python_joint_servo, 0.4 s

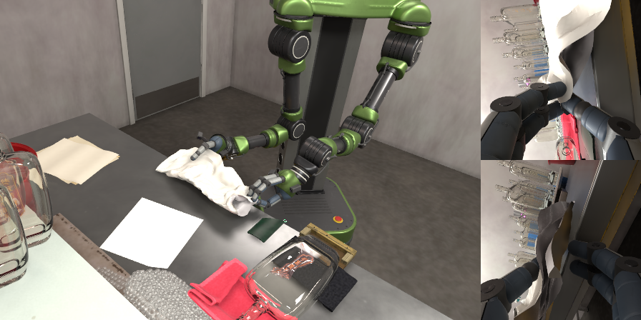R joints 59 -19 115 141 -44 26, 397 -571 770, 75 -66 0, -23 -26 -94, 16, tips 0 -17 145, 12 16 147, -12 16 146. L joints -45 40 67 8 -60 -27, 616 -404 794, 42 -91 -6, 17 14 -98, 0, tips 0 8 145, 12 -3 146, -12 -2 147. Torso joints 335. Camera 1350 -570 1403, -83 13 -55, 11 99 7
right.servo_j([1.028, -0.336, 2.001, 2.453, -0.770, 0.462])
right.gripper.move(0.016)
right.move_thumb(0.000, -0.017, 0.145)
right.move_index(0.012, 0.016, 0.147)
right.move_middle(-0.012, 0.016, 0.146)
left.servo_j([-0.788, 0.698, 1.167, 0.142, -1.039, -0.469])
left.gripper.move(0.000)
left.move_thumb(0.000, 0.008, 0.145)
left.move_index(0.012, -0.003, 0.146)
left.move_middle(-0.012, -0.002, 0.147)
torso.move(0.335)

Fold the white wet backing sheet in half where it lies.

right.servo_j([1.068, -0.327, 2.007, 2.287, -0.834, 0.483])
right.gripper.move(0.005)
right.move_thumb(0.000, -0.012, 0.145)
right.move_index(0.012, 0.011, 0.147)
right.move_middle(-0.012, 0.011, 0.146)
left.move_thumb(0.000, -0.009, 0.136)
left.move_index(0.012, 0.009, 0.140)
left.move_middle(-0.012, 0.012, 0.139)
